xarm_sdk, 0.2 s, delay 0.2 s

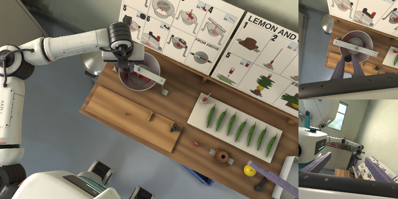R 330 -268 1265, 9 99 -7, 98 -8 16, 128. L 529 178 976, 0 0 -100, 49 -87 0, 25. Base. Camera 283 -59 1915, 19 11 -97, 51 -86 0
right.set_servo_cartesian([330.0, -267.9, 1265.0, 113.9, -80.2, 151.1])
right.set_gripper_position(850)
left.set_servo_cartesian([529.0, 177.9, 975.9, -179.9, 0.1, 29.5])
left.set_gripper_position(167)
base.move(0.0, 0.0, 0.0)

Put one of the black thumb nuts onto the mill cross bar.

left.set_servo_cartesian([553.2, 238.9, 966.0, -179.6, 0.2, 52.4])
left.set_gripper_position(0)
base.move(-0.1, 0.0, 0.0)
